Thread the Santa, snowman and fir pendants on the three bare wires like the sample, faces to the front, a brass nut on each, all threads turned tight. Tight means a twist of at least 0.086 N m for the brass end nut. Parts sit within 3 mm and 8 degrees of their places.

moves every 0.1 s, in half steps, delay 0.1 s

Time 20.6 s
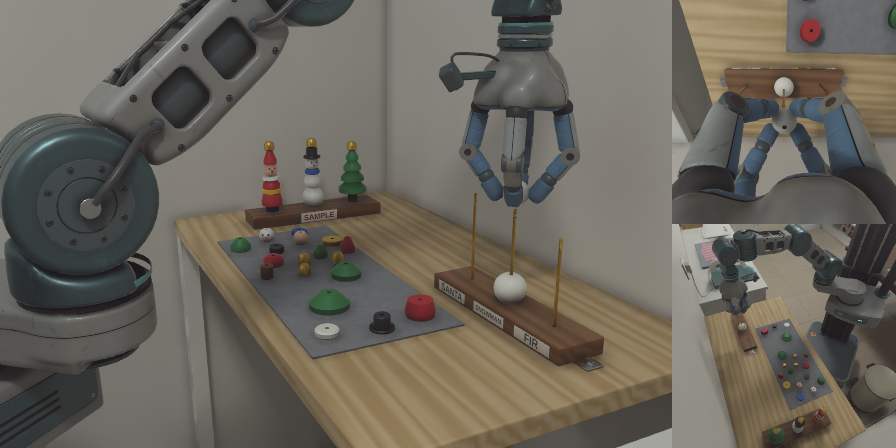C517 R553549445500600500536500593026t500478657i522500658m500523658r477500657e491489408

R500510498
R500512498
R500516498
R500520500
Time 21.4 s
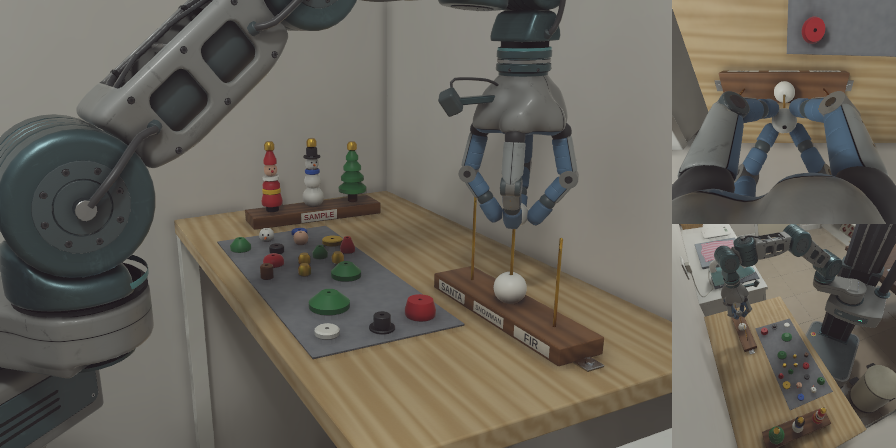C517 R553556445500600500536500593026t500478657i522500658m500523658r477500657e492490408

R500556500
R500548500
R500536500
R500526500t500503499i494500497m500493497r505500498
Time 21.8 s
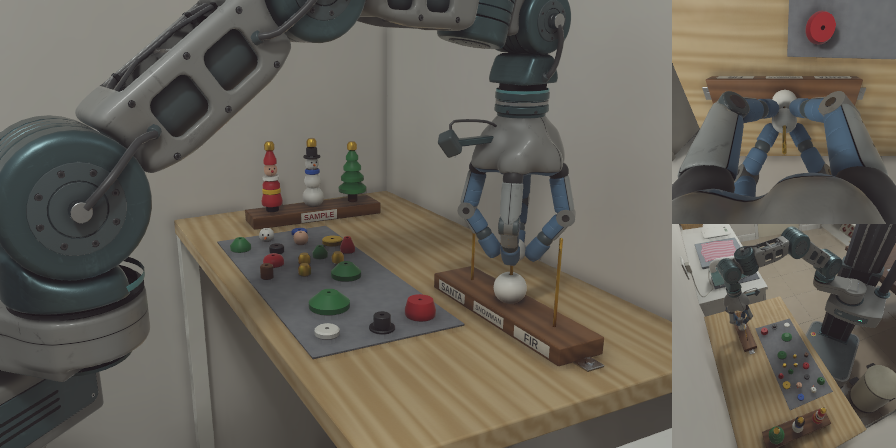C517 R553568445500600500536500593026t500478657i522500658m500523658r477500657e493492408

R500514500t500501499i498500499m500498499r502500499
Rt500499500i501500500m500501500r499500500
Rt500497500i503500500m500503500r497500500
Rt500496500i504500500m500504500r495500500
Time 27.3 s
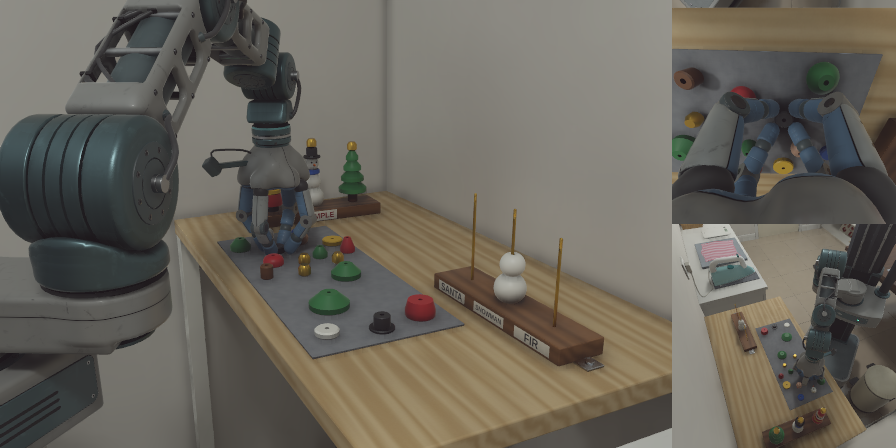C517 R476585508500600500536500593023t500479657i521500658m500521658r479500658e461493443

Rt500501500i498500499m500498499r502500499
Rt500503497i494500496m500493496r506500496
Rt500505497i491500495m500491495r509500495
R500492500
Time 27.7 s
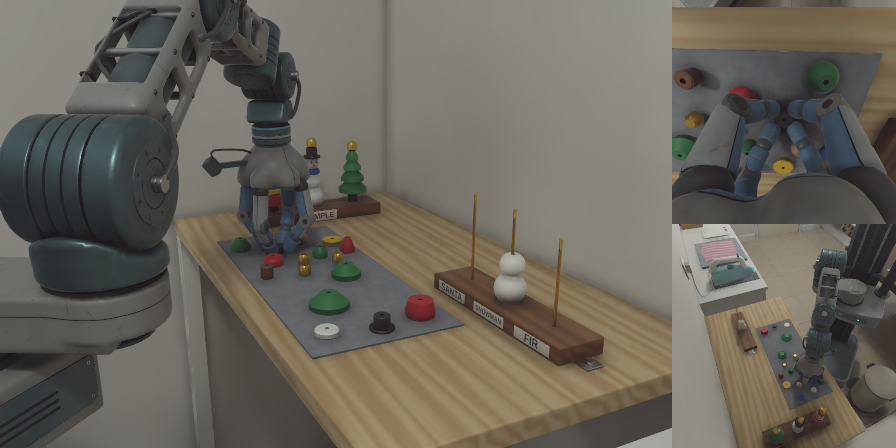C517 R476585509500600500536500593020t500480657i519500657m500519658r480500658e461493443

R501470498t500504498i492500497r508500497
R518452489
R545444473
R570446456
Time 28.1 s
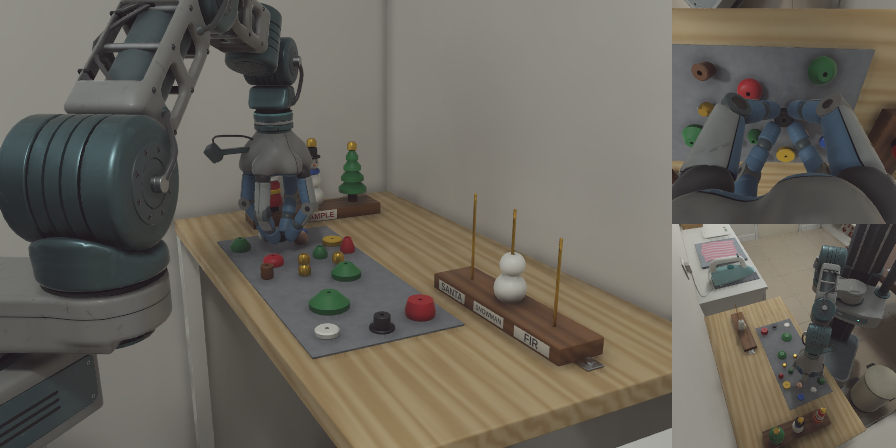C517 R478578507500600500536500593019t500481657i519500657m500519658r481500658e461491441

R580448449e531486457
R586450446
R586450446
R588454448
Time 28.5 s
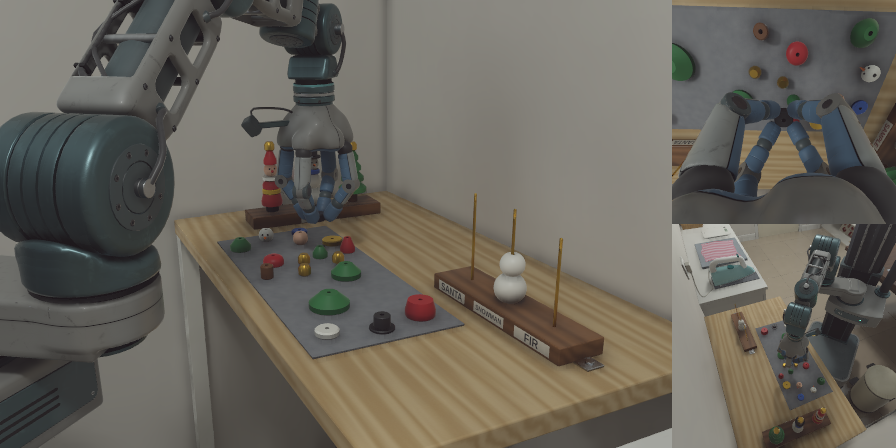C517 R493569497500600500536500593019t500481657i519500658m500519658r481500658e467487432

R588454446
R588456446
R588458446e534502477
R589460445e536508481
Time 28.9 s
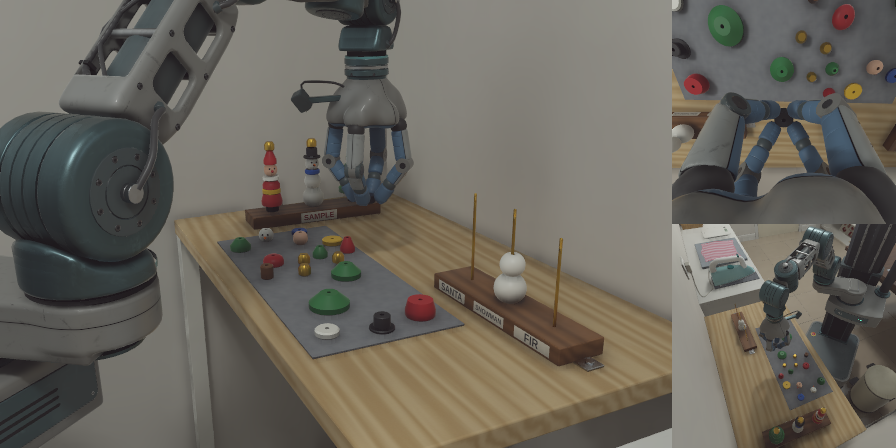C517 R513558484500600500536500593019t500481657i519500658m500519658r481500658e473484425

R591462445e536510481
R588464446
R584470448
R575478453
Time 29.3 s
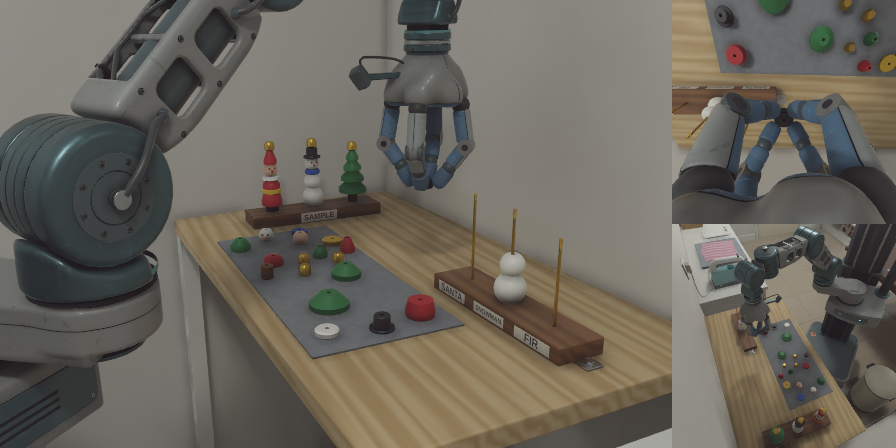C517 R532550472500600500536500593019t500481657i519500658m500519658r481500658e481486420

R562488460
R547498472
R529506485e511502503
R515510492e503498503
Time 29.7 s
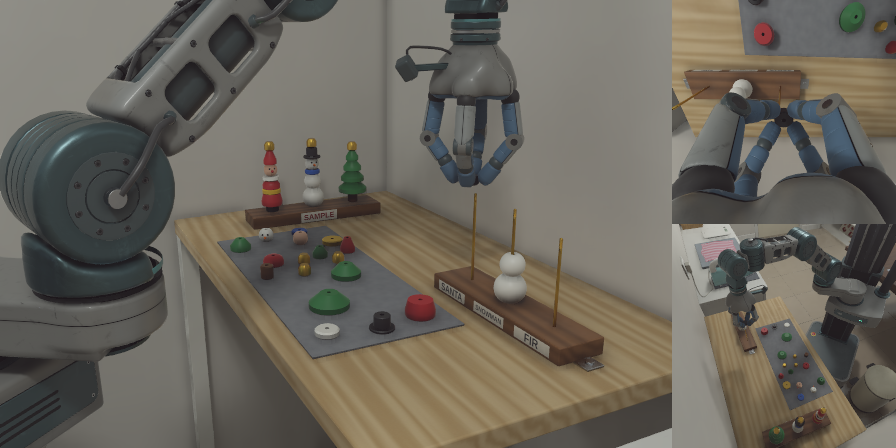C517 R544548464500600500536500593019t500481657i519500658m500519658r481500658e488488419

R505506497e499496502
hold
hold
hold
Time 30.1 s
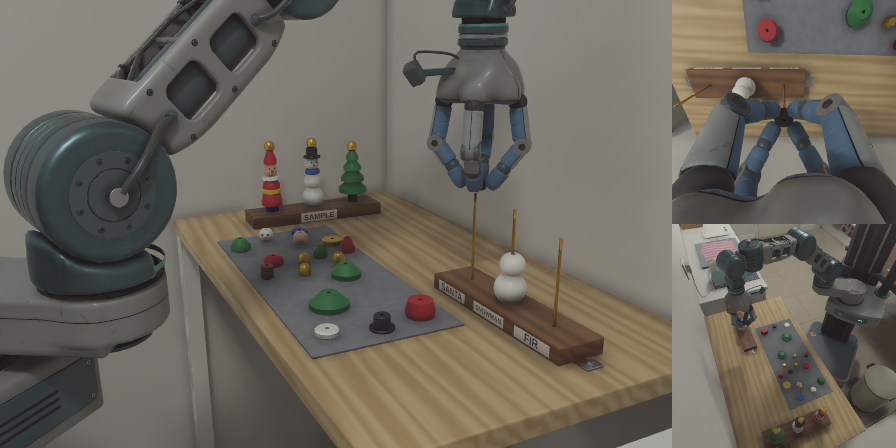C517 R545549463500600500536500593019t500481657i519500658m500519658r481500658e488487419

R498504500
R498508500
R499510502
R499512502
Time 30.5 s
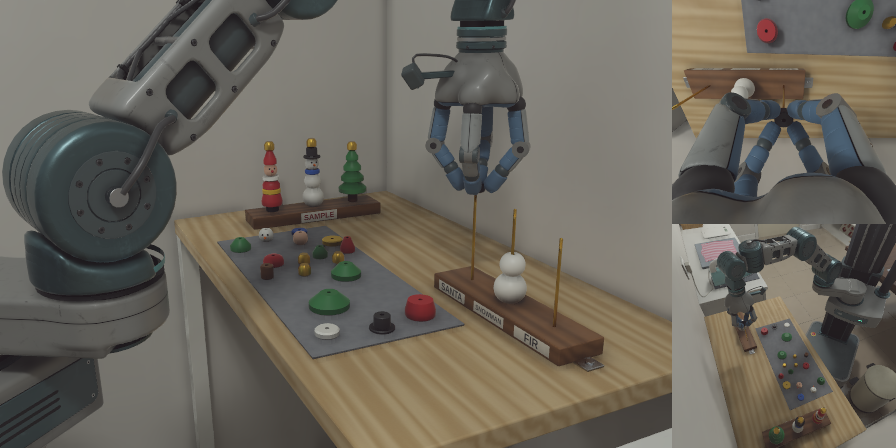C517 R545550463500600500536500593019t500481657i519500658m500519658r481500658e488487419

R500516500
R500522498
R500534500
R500548500
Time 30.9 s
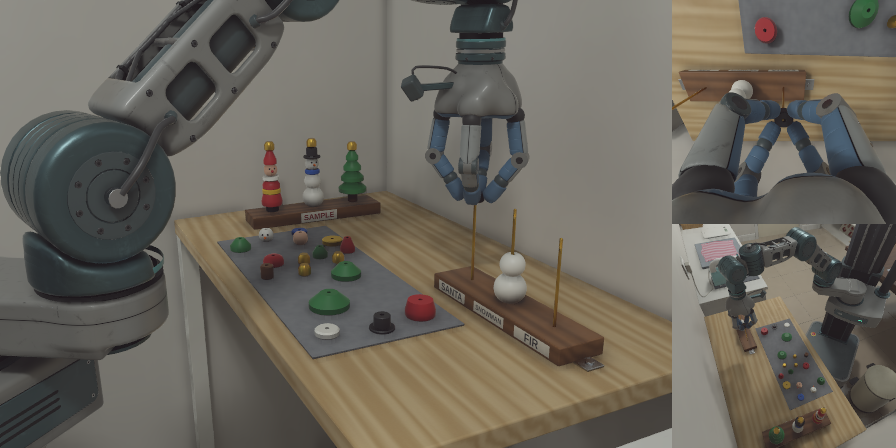C517 R545554464500600500536500593019t500481657i519500658m500519658r481500658e488488419

R500564500
R500574500
R500574500
R500568500e508524500
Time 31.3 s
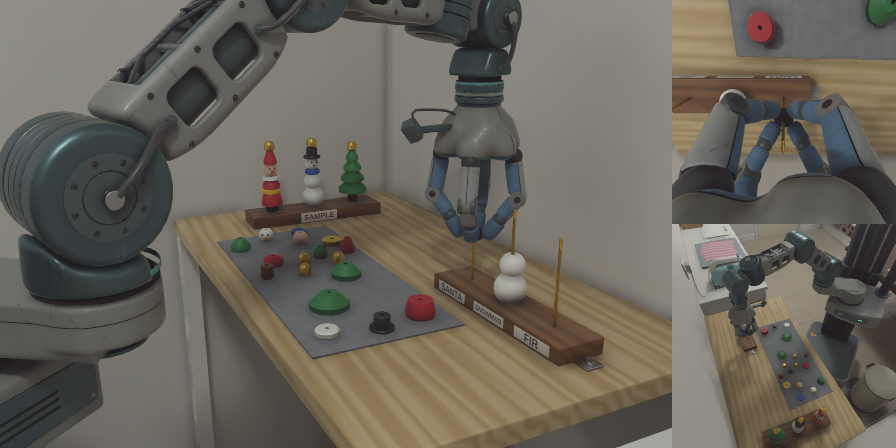C517 R545568464500600500536500593019t500481657i519500658m500519658r481500658e489490419

R500554500
R500538500t500503499i494500497m500494497r506500497
R498518500t500501500i498500499m500498499r502500499
R500506500t500499500i501500500m500501500r499500500
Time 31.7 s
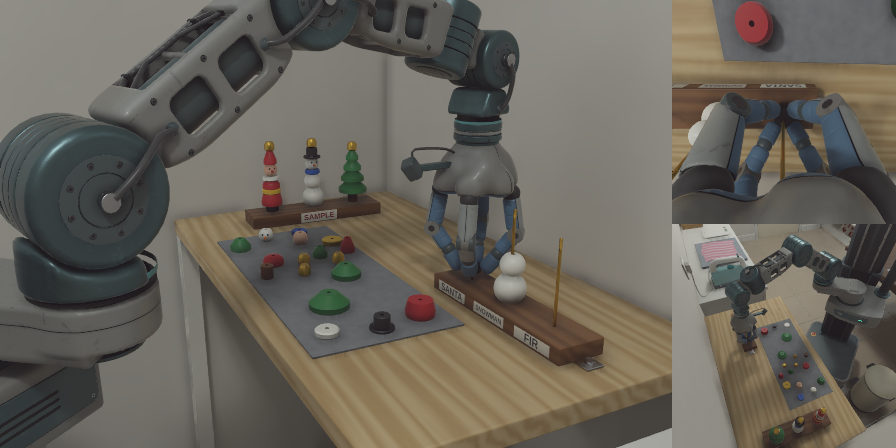C517 R545578464500600500536500593019t500481657i519500658m500519658r481500658e491494419

R500500500t500497500i503500500m500503500r497500500
Rt500496500i504500500m500504500r496500500
hold
Ri503500500m500503500r497500500
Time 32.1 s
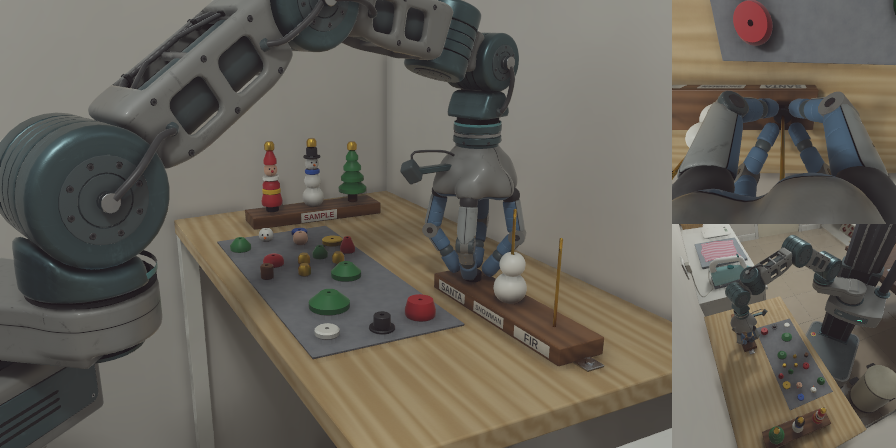C517 R545578464500600500536500593026t500477657i522500658m500522658r477500658e491495419

Rt500499500i502500500
hold
Rt500499500
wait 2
R500478500
R500452500
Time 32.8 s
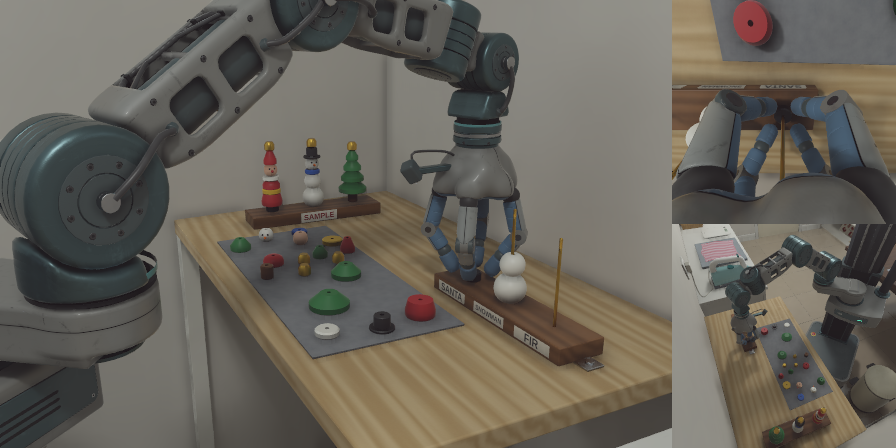C517 R545578464500600500536500593031t500475657i525500658m500525658r475500658e491495419

R500424500
R498406500t500494501i506500500m500506500r494500500
R495394495t500492501i508500500m500508500r493500500
R486396487t500494500e482472486
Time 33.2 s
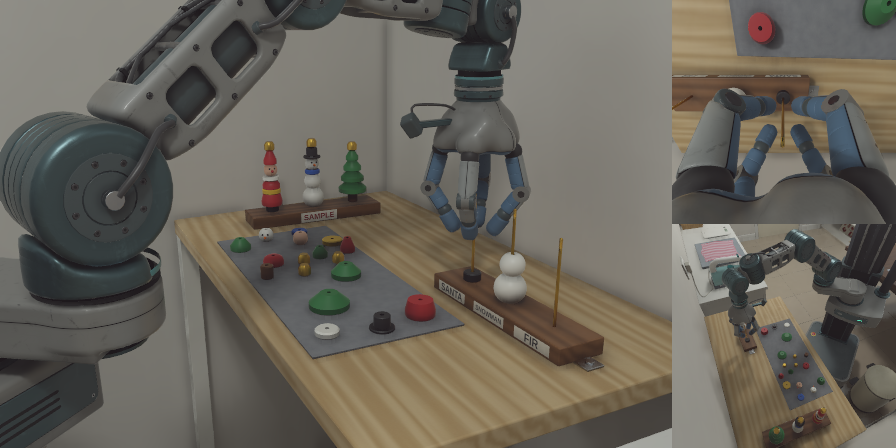C517 R545561464500600500536500593036t500472658i527500658m500527658r472500658e489490419

R460432462e465462457
R436478440e448454430
R428526433
R436564442
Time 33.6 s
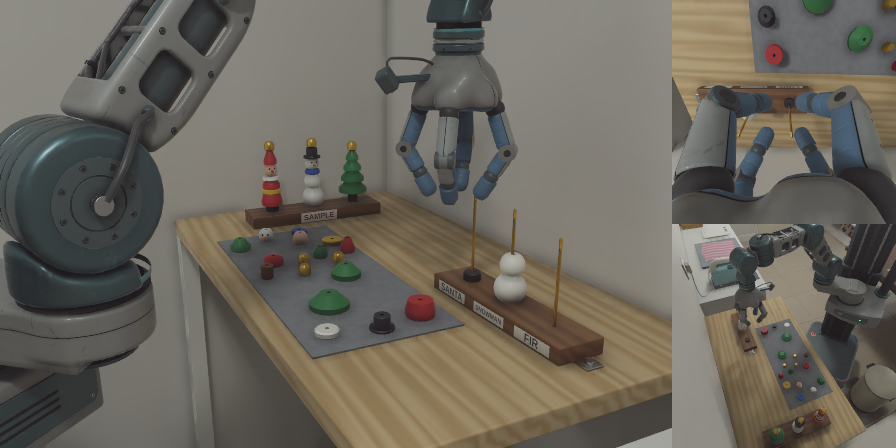C517 R535550455501600500536499593046t500468658i533500658m500532658r468500658e481481410

R455588458
R471592472
R484584485
R492570492
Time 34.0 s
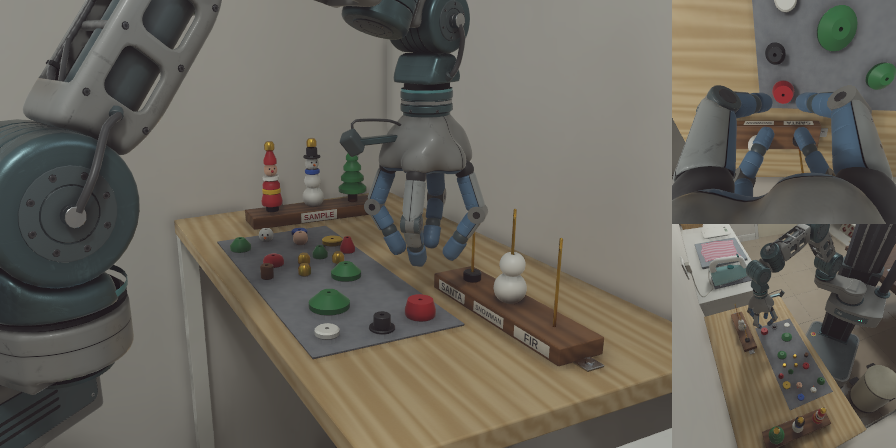C517 R526568447500600500536500593046t500468658i533500658m500533658r468500658e475478402

R497550495
R498532499
R498518500
hold
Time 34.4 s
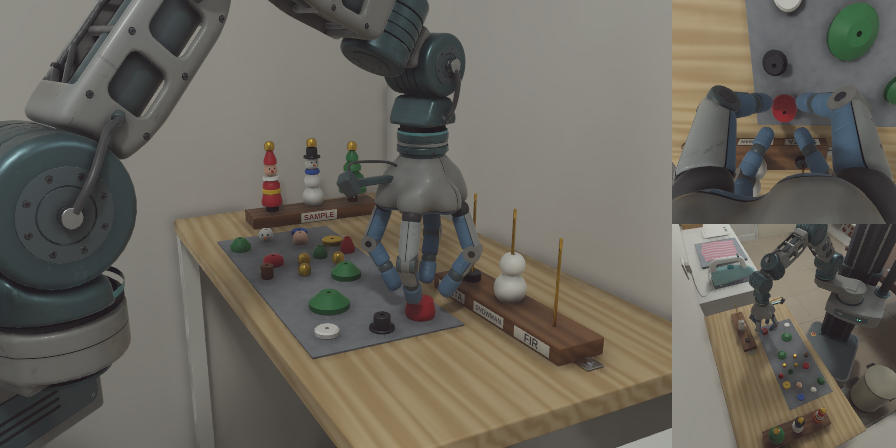C517 R525578446500600500536500593046t500468658i533500658m500533658r468500658e477481403

hold
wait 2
R503510503
R503522503
R503528503
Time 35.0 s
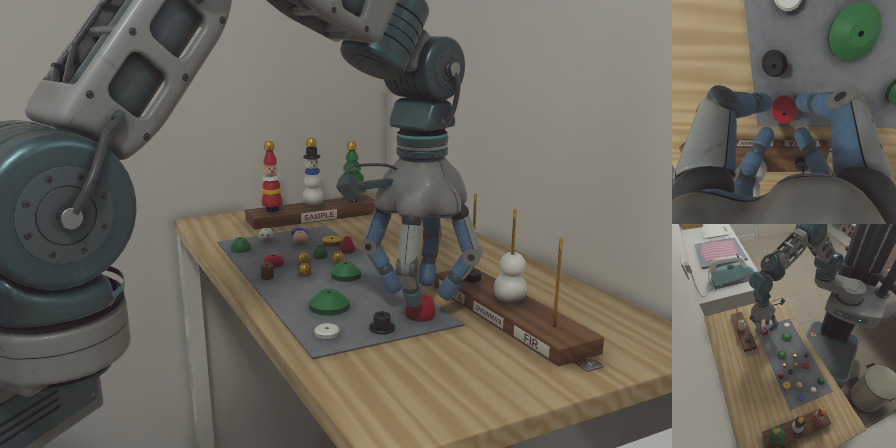C517 R526579446500600500536500593046t500468658i533500658m500533658r468500658e477481403

R500526500
R500520500
R500514500
R500508500e502510500
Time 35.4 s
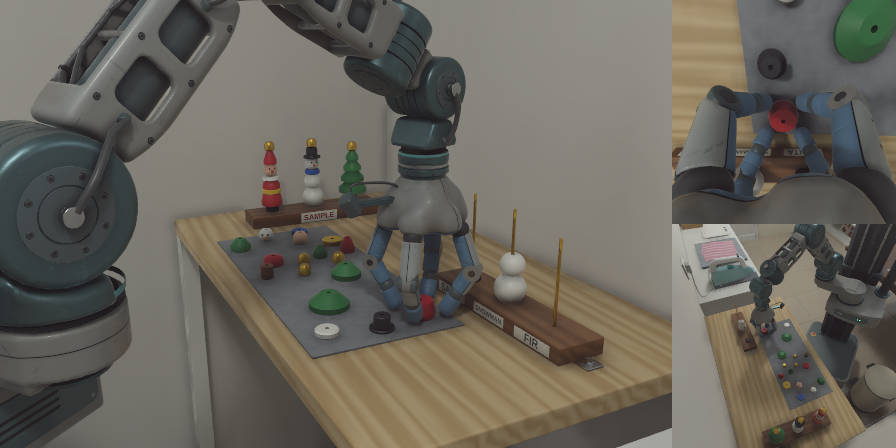C517 R526584447500600500536500593046t500468658i533500658m500533658r468500658e479483405

hold
Rr499500500
Rt500505500i494500500m500494500r506500500
hold
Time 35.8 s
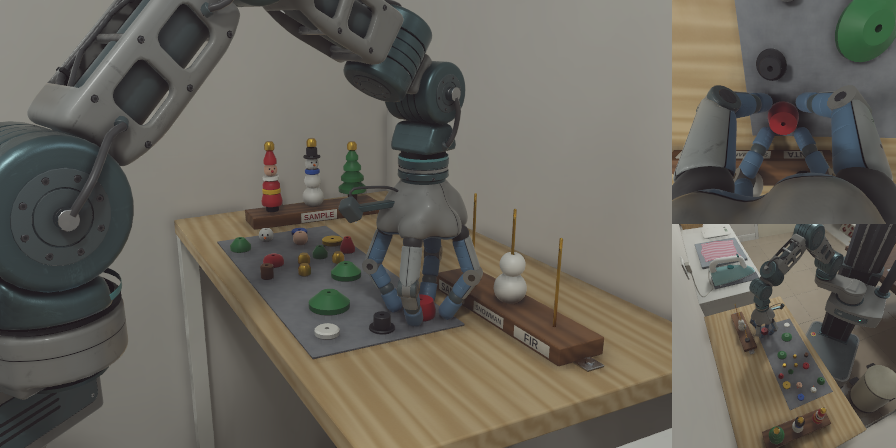C517 R526585447500600500536500593046t500468658i533500658m500533658r468500658e479484405

Rt500505500m500494500
Rt500505500i494500500m500494500r506500500
Rt500501500i494500500m500499500r506500500
Rt500502499i497500499m500497499r503500499
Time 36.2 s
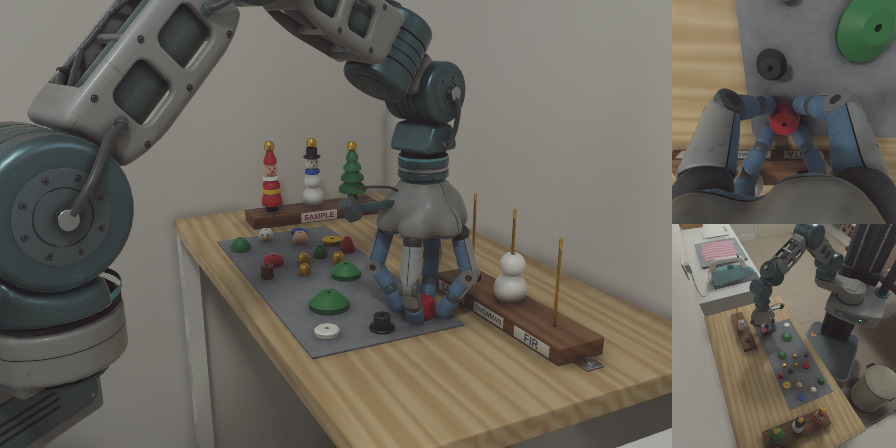C517 R526585447500600500536500593035t500473658i528500658m500527658r473500658e479484405

Rt500505497i493500496m500492496r507500496
Ri491500496m500490496r509500496
R500498500t500505498i491500496r509500496
R500482500
R500462500
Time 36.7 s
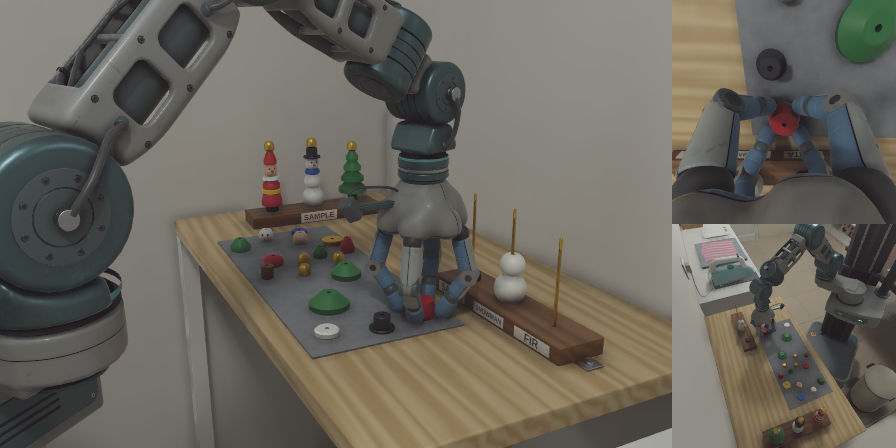C517 R526585447500600500536500593033t500474657i527500658m500526658r474500658e479484405

R505438503i492500497
R511422510
R519412520
R529410528
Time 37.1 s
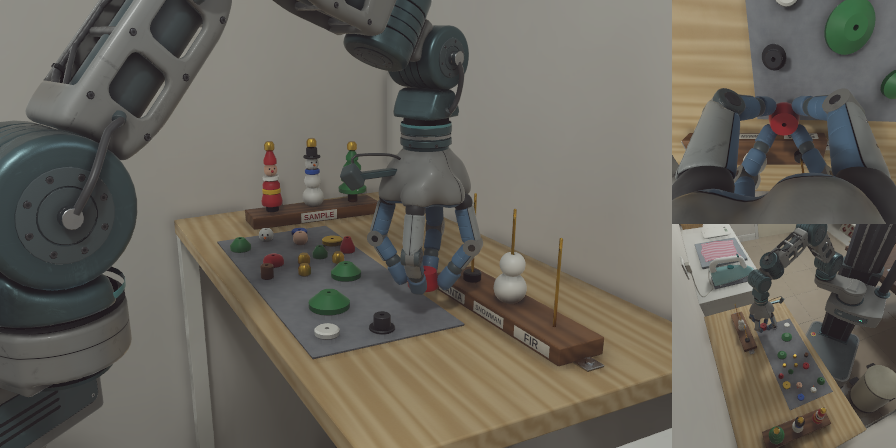C517 R527573447500600500536500593033t500474657i527500658m500526658r474500658e477481403

R538412536
R543420541
R546432544
R548446544e537530549
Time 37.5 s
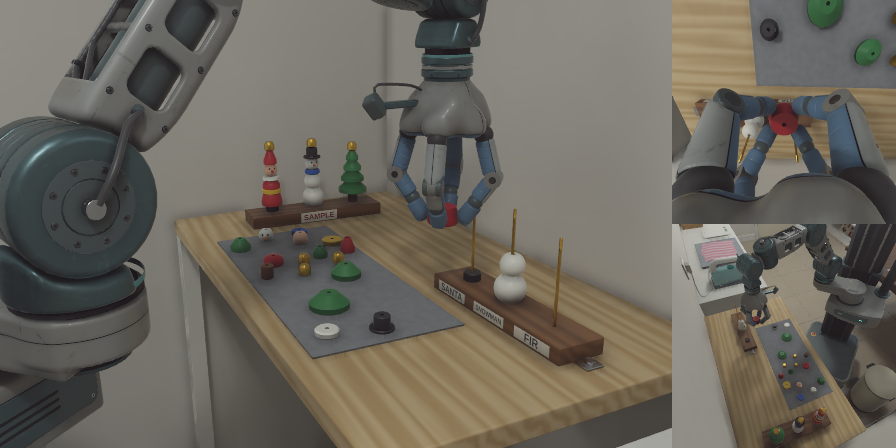C517 R534555454500600500536500593033t500474657i527500658m500526658r474500658e480480408

R545466540
R537486534
R525504525
R514516513
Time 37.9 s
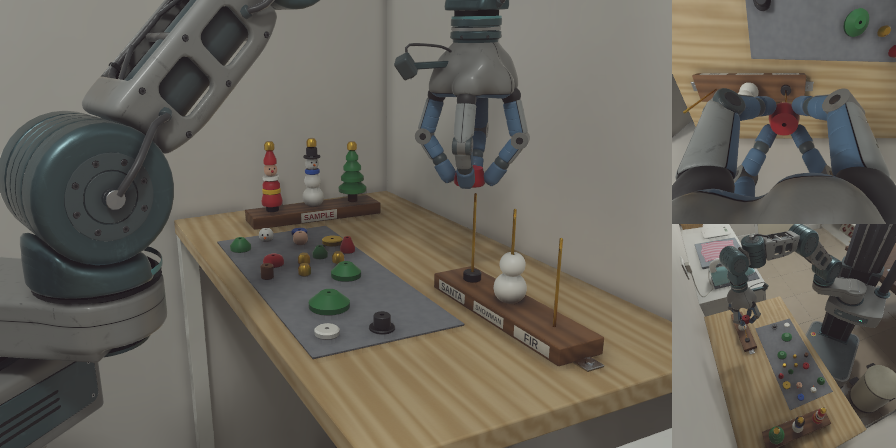C517 R543547461500600500536500593033t500474657i527500658m500526658r474500658e487486417

hold
R500504502
hold
hold
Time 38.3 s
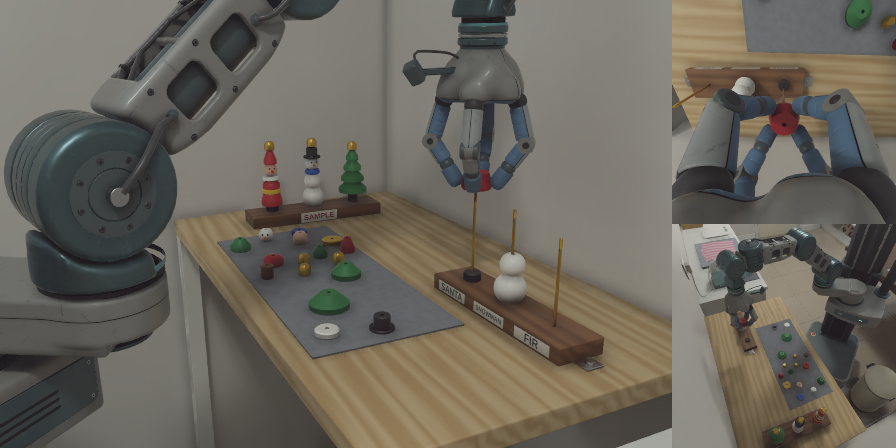C517 R545549464500600500536500593033t500474657i527500658m500526658r474500658e488487419

hold
R500504498
R500510498
R500512498
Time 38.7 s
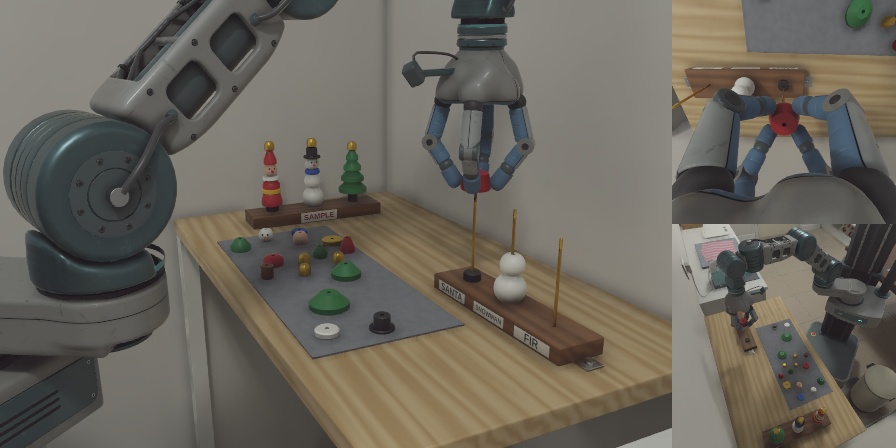C517 R545549464500600500536500593033t500474657i527500658m500526658r474500658e488487419

R500514500
R502516500
R501520498
R500532498
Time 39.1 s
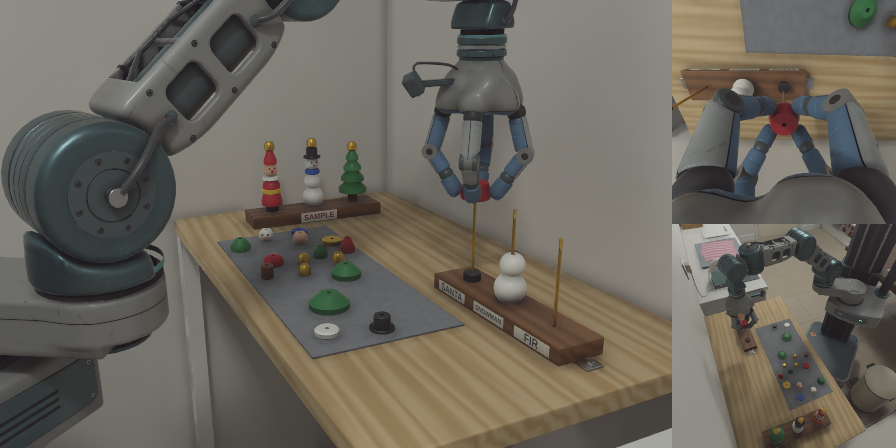C517 R545553463500600500536500593033t500474657i527500658m500526658r474500658e488488419

R500546500
R500562502
R500572500
R500572498
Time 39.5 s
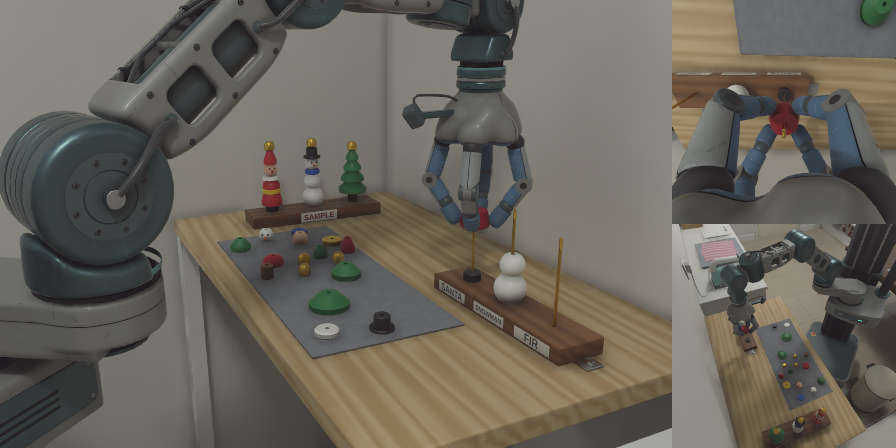C517 R545564463500600500536500593033t500474657i527500658m500526658r474500658e489490419

R500566500e508524500
R500552500
R500536500t500503499i494500497m500494497r506500497
R498518500t500501500i498500499m500498499r502500499
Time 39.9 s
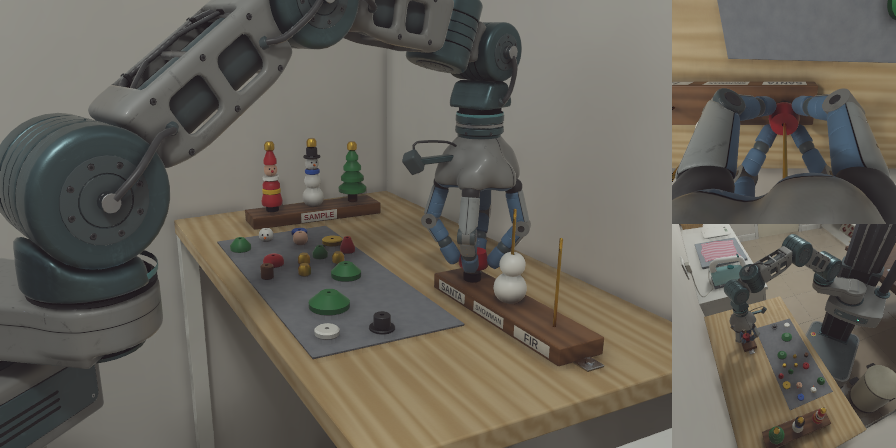C517 R546576463500600500536500593033t500474657i527500658m500526658r474500658e491494419

Rt500499500i501500500m500501500r499500500
Rt500497500i503500500m500503500r497500500
Rt500495500i505500500m500505500r495500500
hold
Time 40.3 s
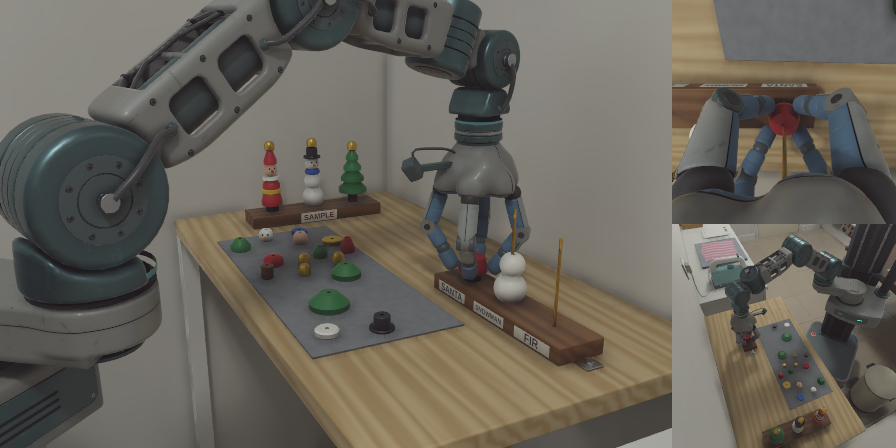C517 R545578463500600500536500593038t500472657i529500658m500528658r472500658e491494419

Rm500504500r496500500
Rm500502500
hold
Rt500499500
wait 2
R500480500
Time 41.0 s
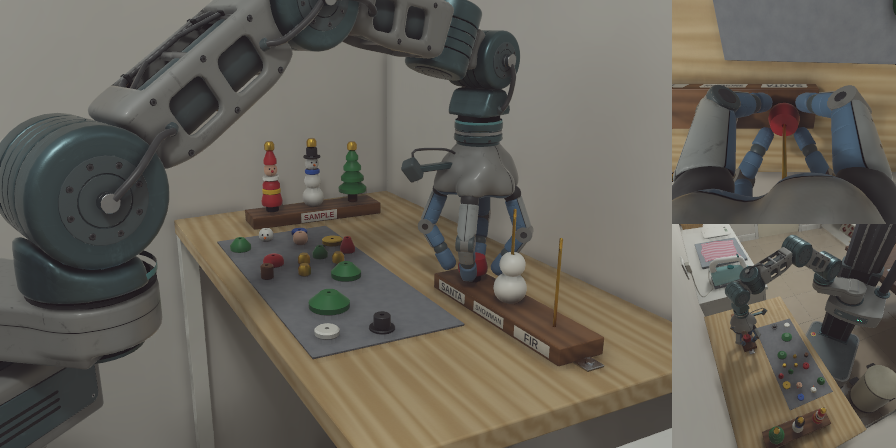C517 R545578463500600500536500593046t500468657i532500658m500532658r467500658e491494419

R500458500
R500432500
R500416500
R500404500
